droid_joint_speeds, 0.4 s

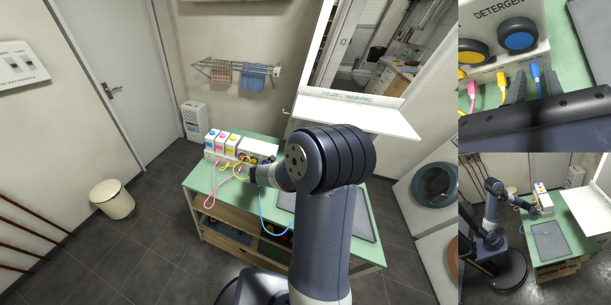R joints -28 36 104 97 -23 110, 550 165 65, 68 -8 -73, -11 -99 0, 30. Torso joints 498. Base. Camera 21 180 671, 71 22 -67, 30 -95 0

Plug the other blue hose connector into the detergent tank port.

[0.15, -0.32, 0.27, 0.13, -0.05, -0.08, 0.68, 0.000, 0.000, 0.000, 0.000]
